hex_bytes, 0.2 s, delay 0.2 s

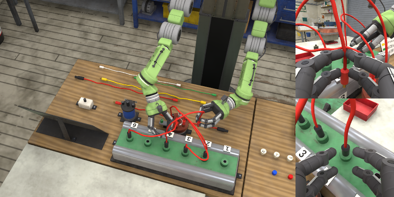R 40 1276 792, 28 70 -66, -92 1 -38, 25, tips 18 -21 146, 18 21 146, -18 20 146, -18 -20 147. L 207 1257 842, -84 0 -54, -54 0 84, 1, tips 18 8 144, 18 -9 144, -18 -11 145, -18 12 145. Base. Camera 2252, -2 79 61, 100 2 0

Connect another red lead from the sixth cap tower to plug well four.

9407F861B7EE6D47FECBE8008008008008008008008008008008008007FA8227D5800800800FFF800800800800800800800800800800800800800800800
